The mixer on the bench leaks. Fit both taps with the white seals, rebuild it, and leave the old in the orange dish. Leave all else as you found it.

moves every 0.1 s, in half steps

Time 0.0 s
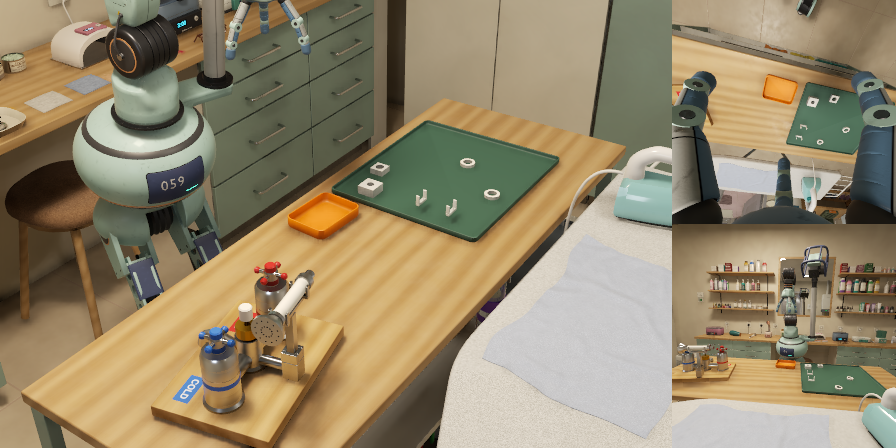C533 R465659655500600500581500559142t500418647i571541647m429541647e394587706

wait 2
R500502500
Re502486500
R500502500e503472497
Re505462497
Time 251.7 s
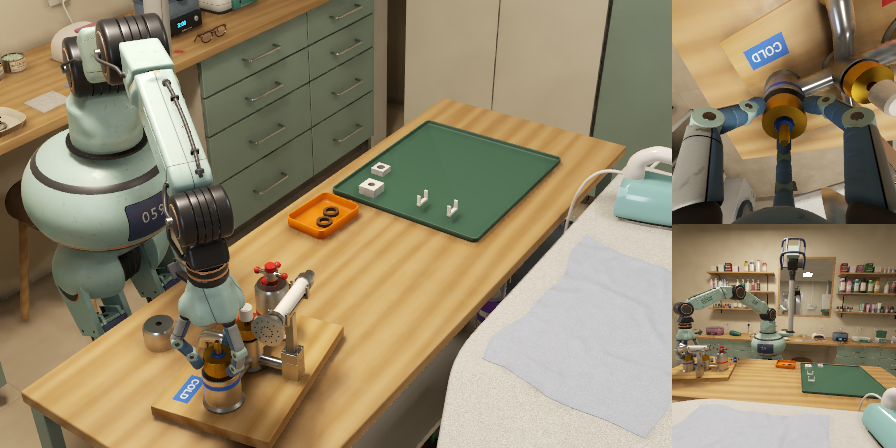C533 R450725503500600500599500511045t500470647i527515647m473516646e418630577

R500502500500610500500t500510496i484492494m515491495
R500500500500610500500m513493495
R500500500500602500500
R500500500500564500500i486493495
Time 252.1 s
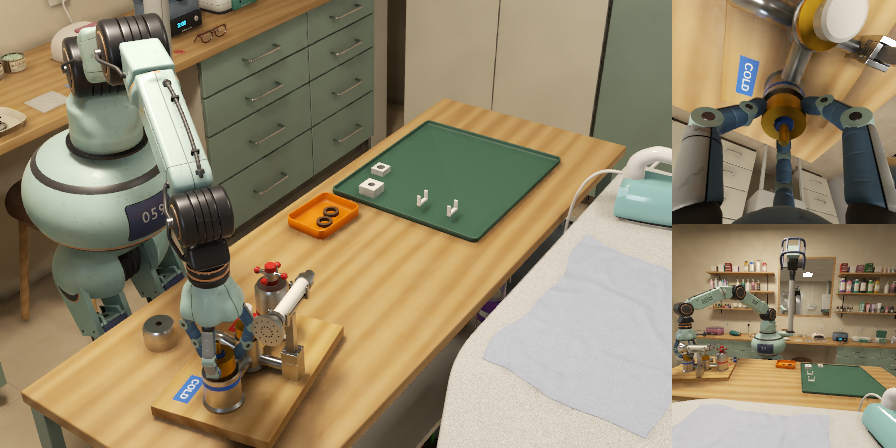C533 R450725503500600500582500443042t500471646i526514646m474514646e418630577

R500500500500522500500
hold
hold
R500500500500498500500t500507498i489495497m509495497
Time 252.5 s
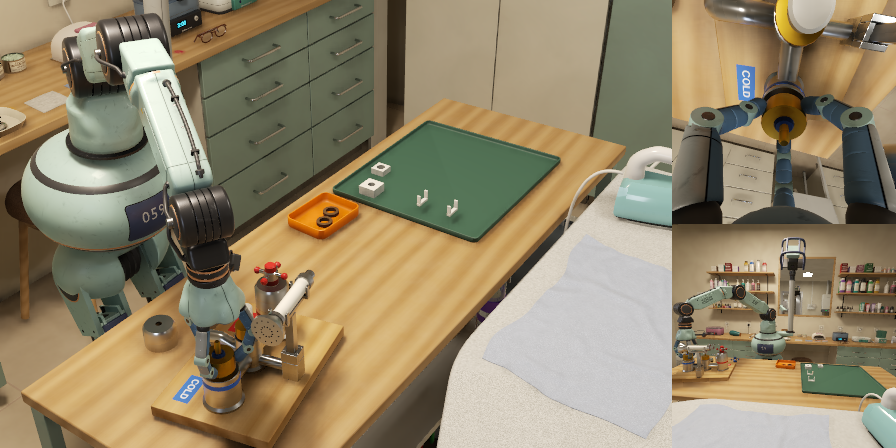C533 R450725503500600500570500429042t500471646i526513646m475514646e418630577

R500500500500494500500t500502499i496498499m503498499
R500500500500482500500t500499500i501500500m499501500
R500500500500464500500t500497500i503501500m498502500
R500500500500434500500t500496500i504502500m497503500
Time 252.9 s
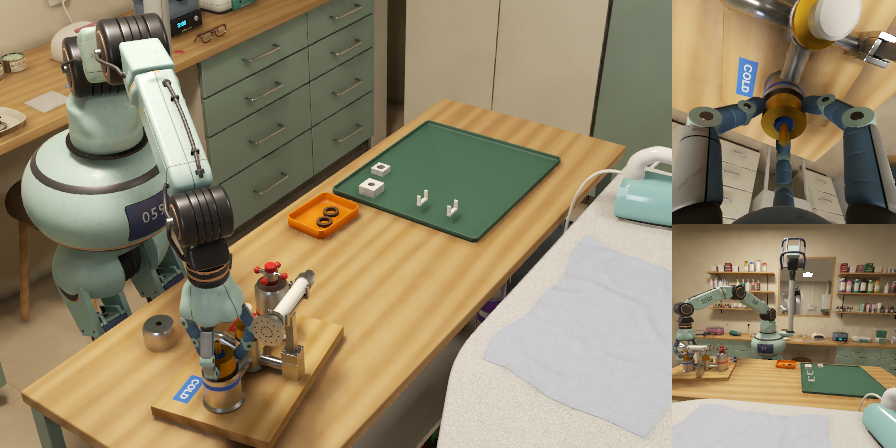C533 R450725503500600500584500445047t500469646i528515647m472515646e418630578

R500500500500406500500
R500500500500392500500i503502500
R500500500500390500500t500504500i495499500m503498500
R500500500500394500500
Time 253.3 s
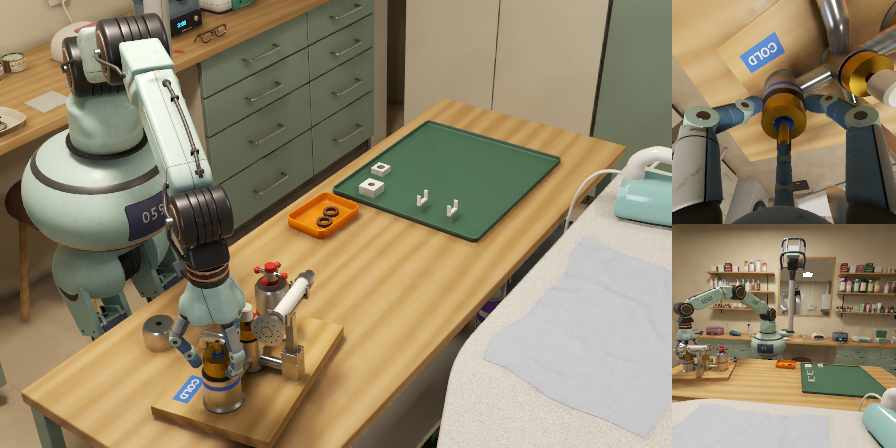C533 R450725503500600500598500521049t500468646i528516647m472516646e418630577

R500500500500406500500i495498500
R500500500500454500500t500499500i495497500m503498500
R500500500500512500500t500501500i497498499m502500500
R500500500500562500500t500506498i492495497m507497498
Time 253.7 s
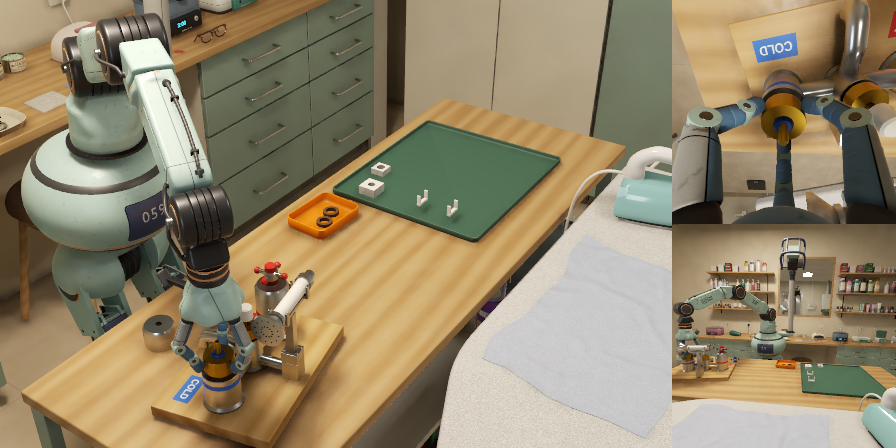C533 R450725503500600500592500538045t500469647i526514647m473516646e418630577

R500500498500594500500t500511497i487493495m512493496
R500500498500606500500t500511497i485492494m513491495
R500500500500610500500t500510497
R500500500500610500500
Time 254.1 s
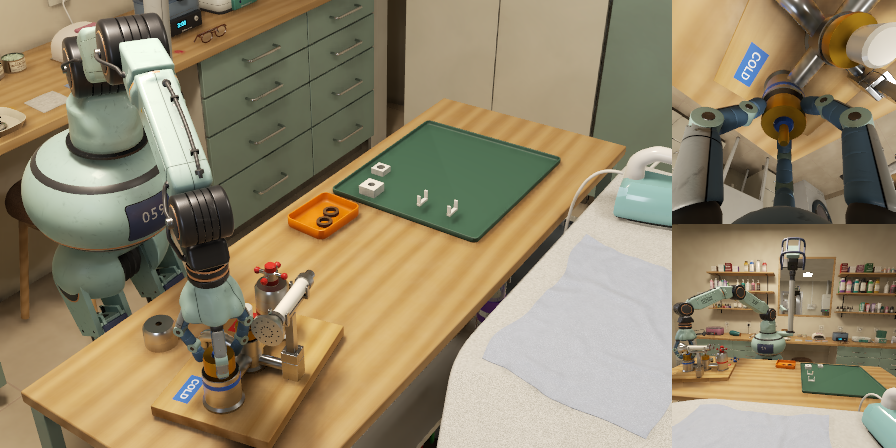C533 R450725503500600500592500461042t500471646i526513647m475515646e418630578

R500500500500604500500t500507498i488495496m509494497
R500500500500564500500t500503499i496498499m503498499
R500500500500516500500t500499500i501501500m499501500
R500500500500484500500t500497500i503502500m497502500
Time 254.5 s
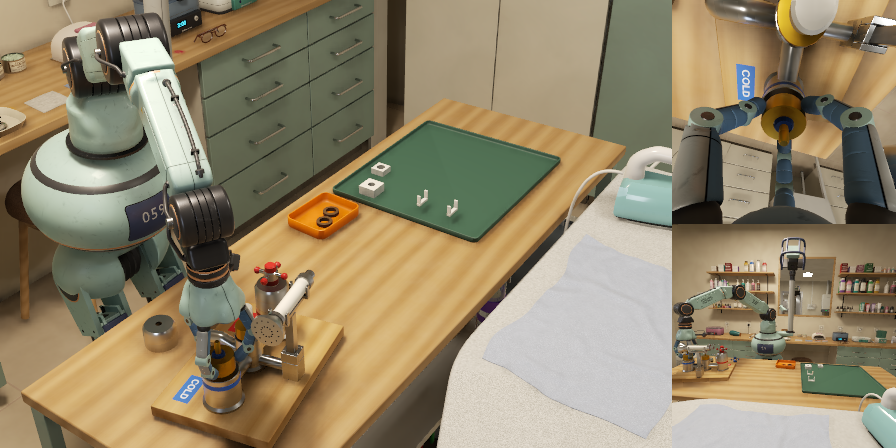C533 R450725503500600500572500431045t500470646i527514647m473516646e418630578

R500500500500464500500t500495500i504502500m496502500
R500500500500434500500m497502500
R500500500500404500500i503502500
R500500500500392500500
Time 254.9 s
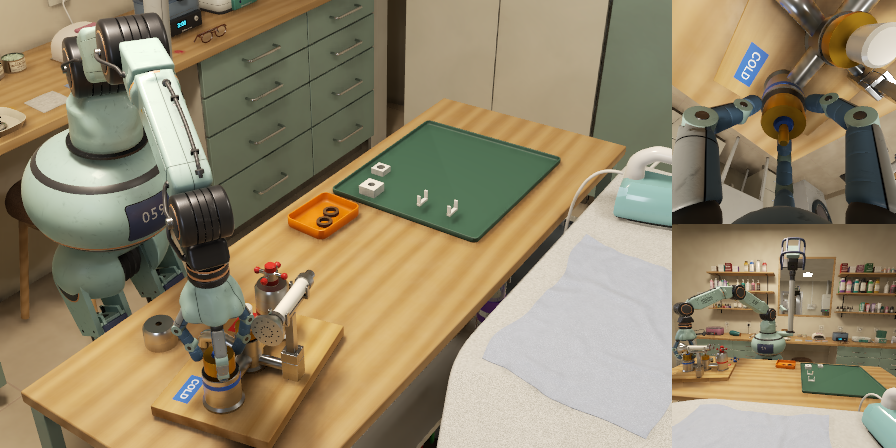C533 R450725503500600500598500481053t500465646i530516647m470518646e418630578

R500500500500392500500t500505500i494498500m504497500
R500500500500394500500t500505500i495498500m504497500
R500500500500406500500i495498500
R500500500500454500500t500499500i495497499m504497500
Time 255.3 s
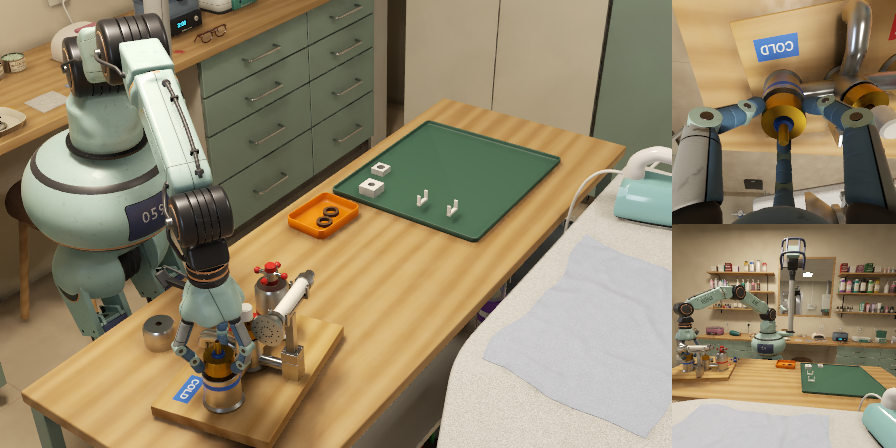C533 R450725503500600500587500550046t500469647i526515647m473515647e418630577

R500500500500512500500t500501500i498499499m501500500
R500500500500562500500t500505499i493496498m506497498
R500500498500596500500t500510497i488494495m511494496
R500500498500608500500t500512496i484492494m514491494
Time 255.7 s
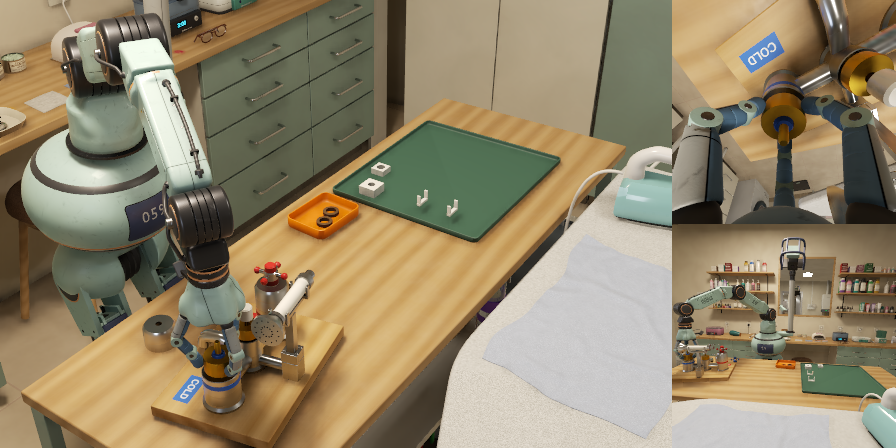C533 R450725503500600500600500500043t500470646i526514647m475515646e418630577

R500500500500610500500
R500500500500608500500i485492494
R500500500500602500500t500508498i489494496m509494497
R500500500500562500500t500503499i496498499m503498499
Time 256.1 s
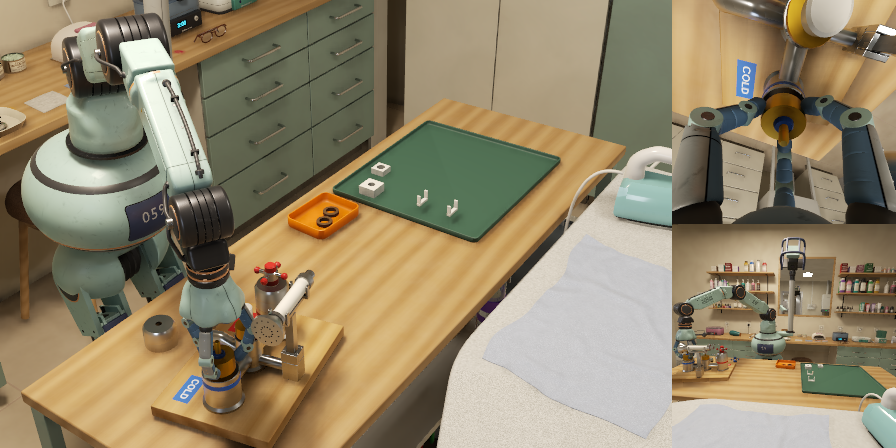C533 R450725503500600500573500432043t500470646i525514647m475515646e418630577

R500500500500516500500t500499500i501501500m499501500
R500500500500486500500t500497500i503502500m497502500
R500500500500464500500t500495500i504502500m496502500
R500500500500434500500t500496500m497502500
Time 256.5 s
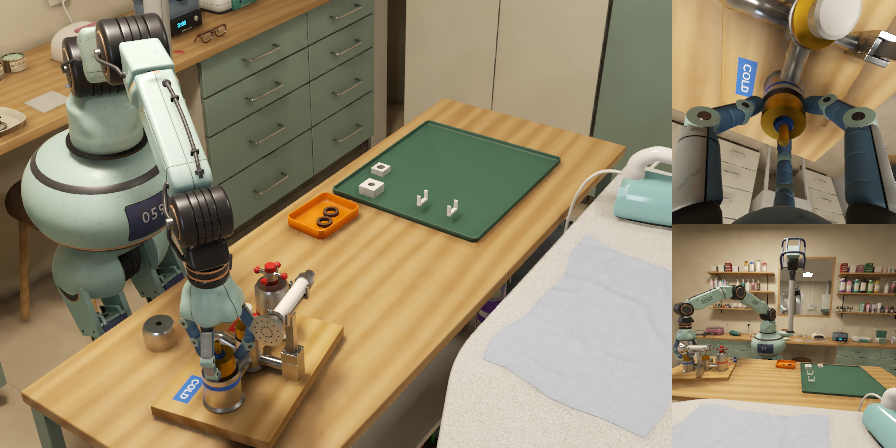C533 R450725503500600500583500445050t500466646i528516647m472517646e418630578

R500500500500406500500t500498500i503502500
R500500500500392500500m498501500
R500500500500390500500t500505500i495498500m504497500
R500500500500394500500i495497500m504497500
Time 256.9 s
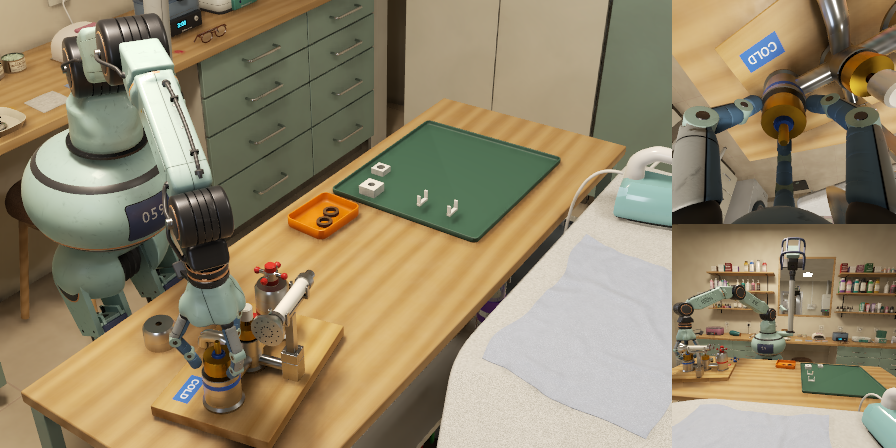C533 R450725503500600500598500522050t500467646i528517647m472517646e418630577

R500500500500406500500t500505500
R500500500500456500500t500502500i495497500m504497500
R500500500500512500500t500499500i499499500m504497500
R500500500500562500500t500504499i494496498m505498499
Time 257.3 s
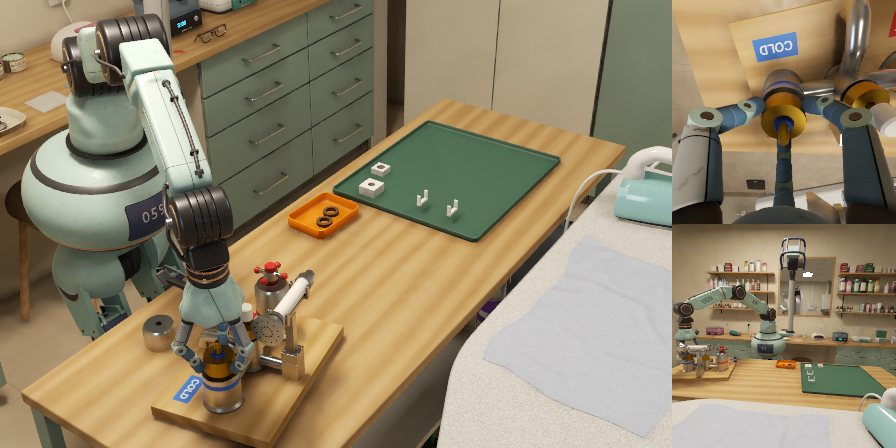C533 R450725503500600500592500539045t500468647i527515647m475515647e418630577

R500500500500596500500t500509497i489494495m509495496
R498500500500608502500t500513496i484492493m513491494
R498500500500610500500
R500500500500610500500i486492494
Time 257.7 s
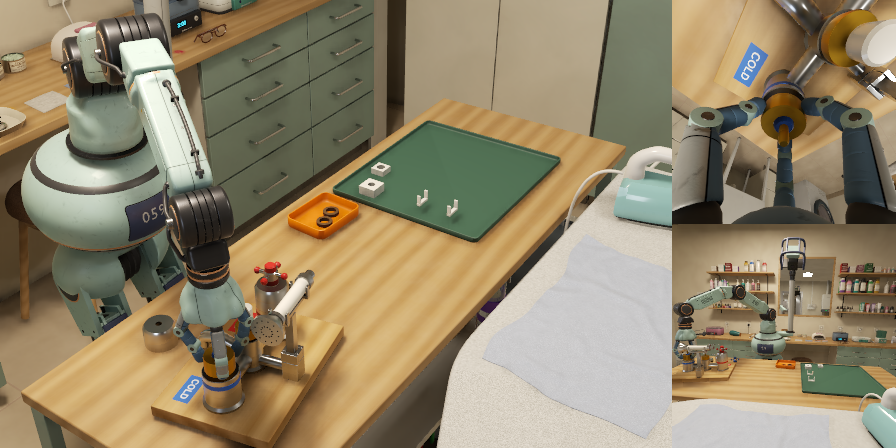C533 R450725503500600500592500460042t500470646i525515646m475515646e418630577

R500500500500600500500t500508497i490494496m509493496
R500500500500560500500t500503499i497498499m503498499
R500500500500516500500t500499500i501501500m499501500
R500500500500486500500t500497500i503502500m497502500
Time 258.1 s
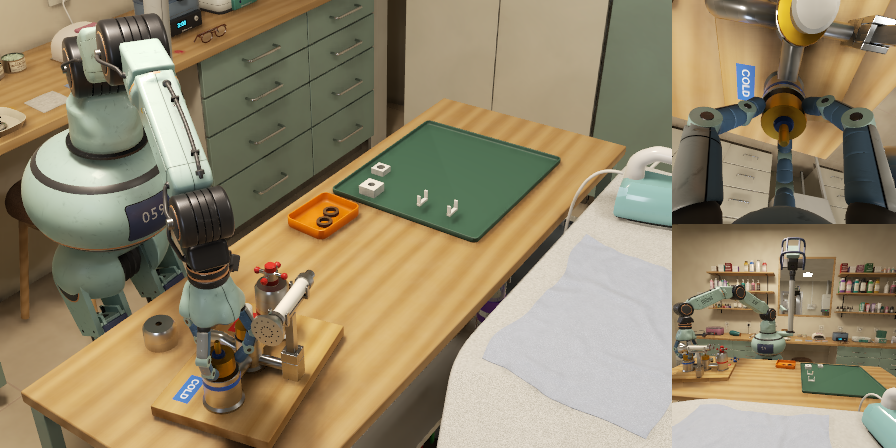C533 R450725503500600500573500431045t500469646i526515647m474516647e418630577

R500500500500464500500t500495500i504502500m496502500
R500500500500432500500
R500500500500406500500t500498500i503501500m497501500
R500500500500394500500i502501500
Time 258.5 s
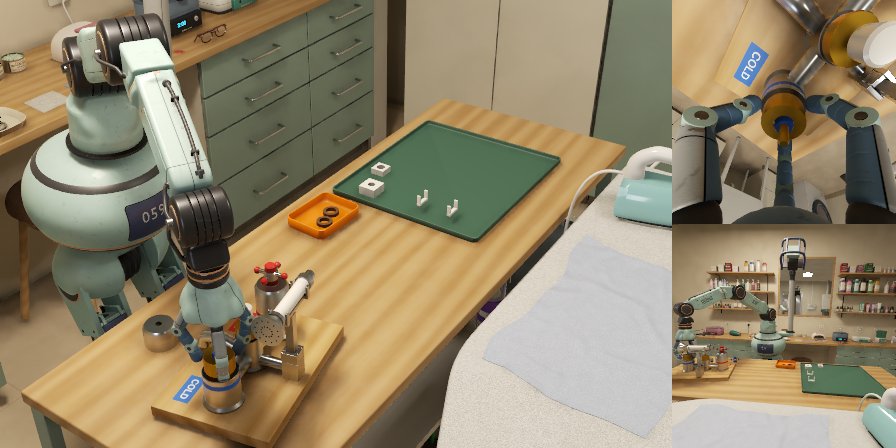C533 R450725503500600500598500480053t500465646i530517647m471518647e418630577

R500500500500392500500t500505500i496498500m504497500
R500500500500392500500m504497500
R500500500500404500500
R500500500500454500500t500505500i496497500m504497500
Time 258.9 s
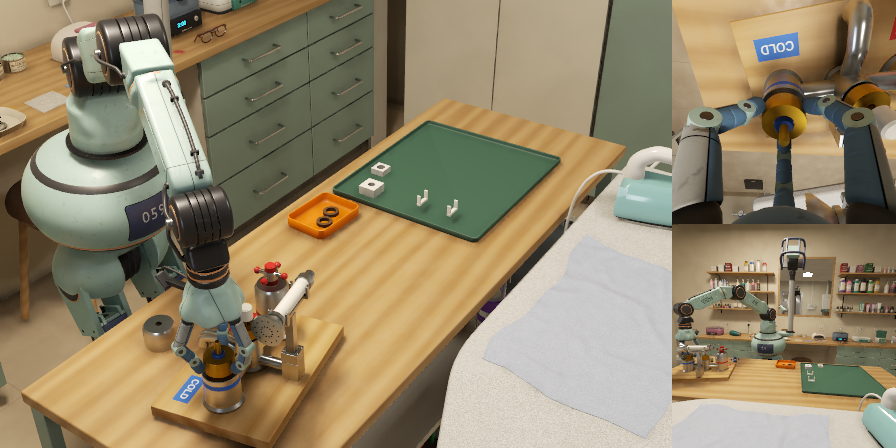C533 R450725503500600500587500550046t500469647i527516647m474515647e418630577

R500500500500512500500t500499500i500499500m504497500
R500500500500562500500t500503499i495496498m505497498
R500500500500596500500t500508497i489494496m510494496
R500500500500606500500t500512496i484492494m513492494
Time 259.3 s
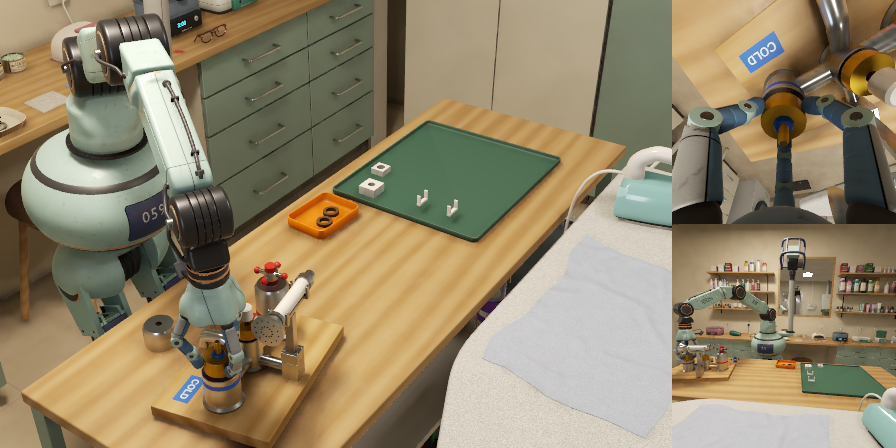C533 R450725503500600500600500500043t500470646i526514646m475515646e418630577

R498500500500608500500i485493494
R500500500500610500500m512492495
R500500500500602500500
R500498500500562500500i487493495
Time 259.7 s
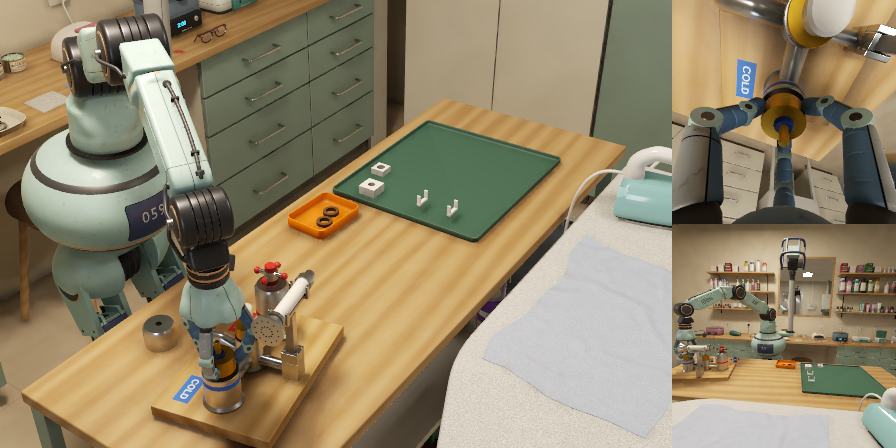C533 R450725503500600500573500432042t500470646i525515646m475515646e418630577

R500498500500522500500
R500500500500504500500
hold
hold
R500498500500498500500t500508497i490494496m510494496
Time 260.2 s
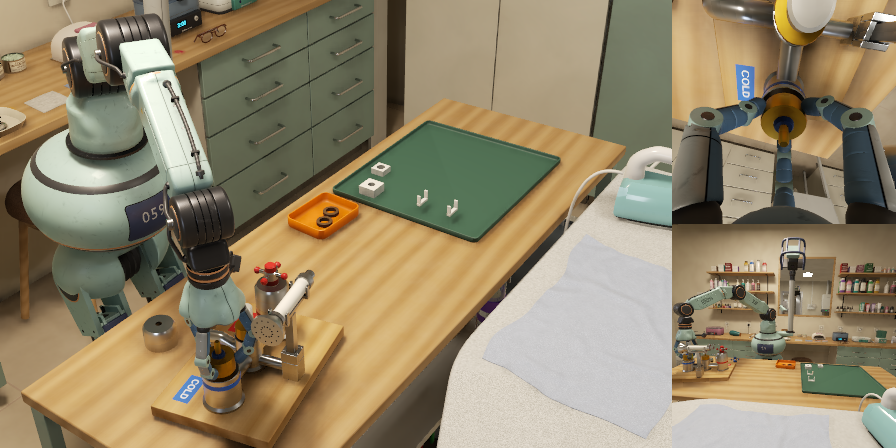C533 R450725503500600500570500429042t500470646i525515646m475514646e418630577

R500498500500494500500t500503499i497498499m503498499
R500498500500482500500t500499500i501500500m499501500
R500498500500464500500t500497500i503501500m497502500
R500500500500434500500t500496500i504502500m496503500
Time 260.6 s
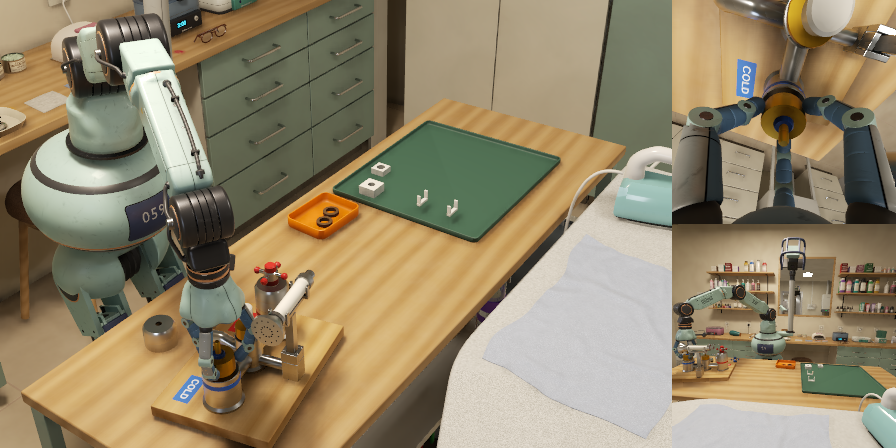C533 R450725503500600500580500440046t500468646i527516647m473515647e418630577

R500500500500406500500m497502500
R500500502500392500500m497502500
R500500500500390500500t500504500i496498500m504497500
R500500500500392500500m504497500
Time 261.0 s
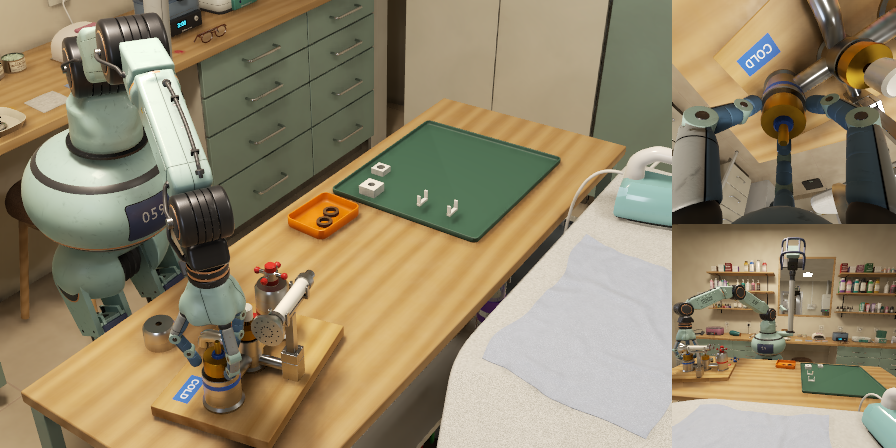C533 R450725503500600500599500511052t500466646i529517646m471517647e418630577

R500500500500404500500
R500500500500456500500i496497500m504498500
R500500500500514500500i498498499m503499499
R498500500500562500500t500506498i493495497m508496497
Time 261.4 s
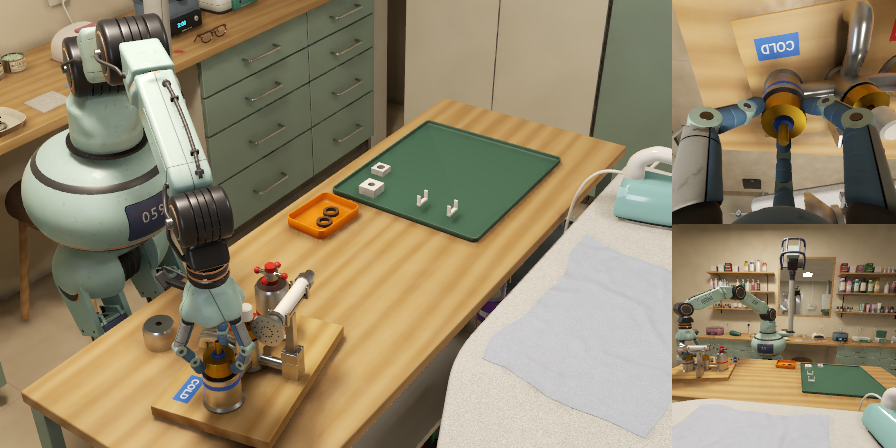C533 R450725503500600500590500544045t500469647i526515647m474515647e418630577

R498502500500594500500t500510497i487493495m512493495
R500500500500606500500t500511496i486492494m513491494
R500500500500610500500
R500500500500610500500
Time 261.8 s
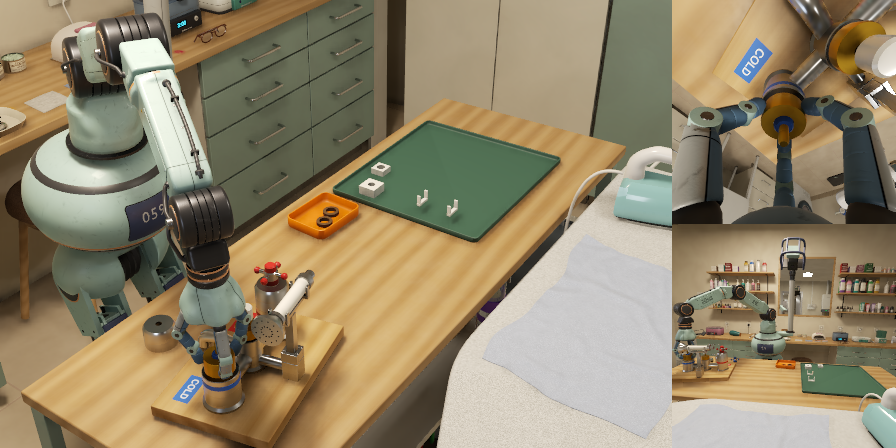C533 R450725503500600500596500470042t500470646i525514646m475515646e418630578

R500500500500602500500t500507498i490494497m510493497
R500500500500560500500t500502499i496498499m503498499
R500500500502516500500t500499500i501501500m499501500
R500500500502486500500t500497500i503502500m497502500
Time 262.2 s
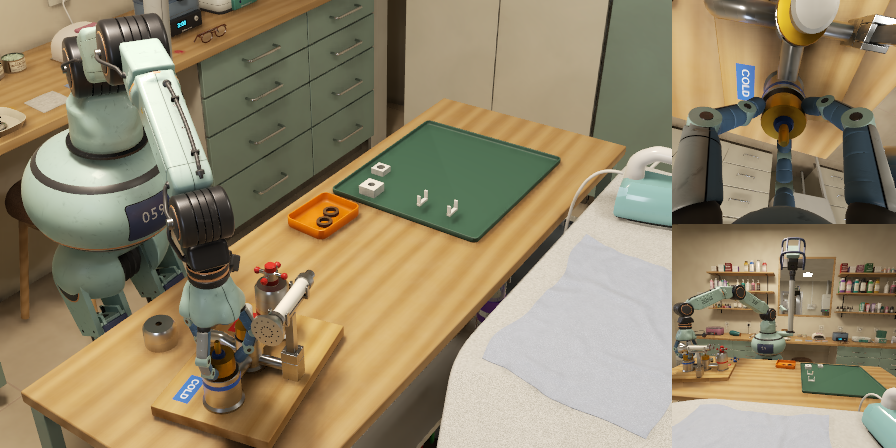C533 R450725503500600500572500430044t500469646i526515646m475515646e418630577

R500500500500464500500t500496500i504502500m497502500
R500500500500434500500i503501500
R500500502500406500500i502501500m497501500
R500500500500392500500
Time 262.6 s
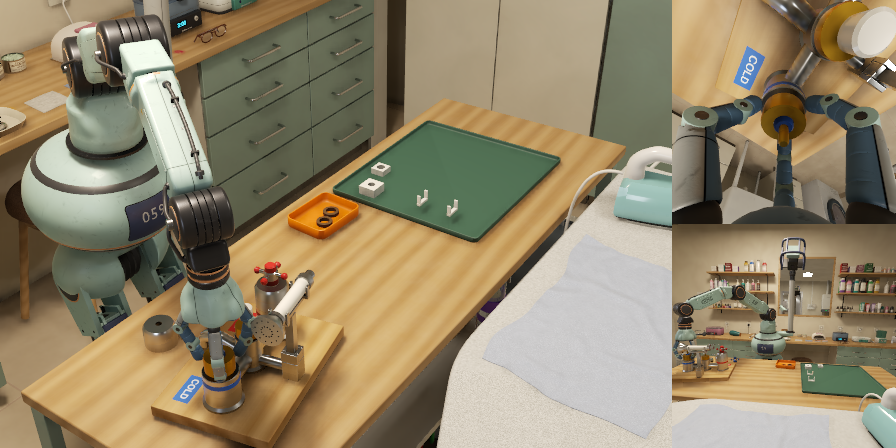C533 R450725503500600500592500461051t500466646i529517646m472517646e418630577

R500500500500392500500t500504500i496498500m504497500
R500500500500392500500m504498500
R500500500500406500500m504498500
R500500500500456500500t500504500i496498500m504498500
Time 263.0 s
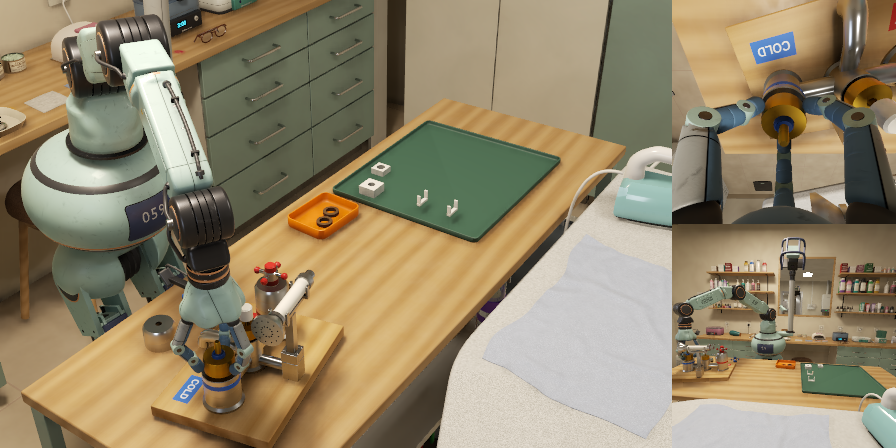C533 R450725503500600500589500546046t500469646i527516647m474515647e418630577

R500500500500512500500i500499500m500499500
R500500500500562500500t500501500i497498499m503498499
R500500500500596500500t500505498i491495497m508495497
R500500500500608500500t500509497i485493495m513492495
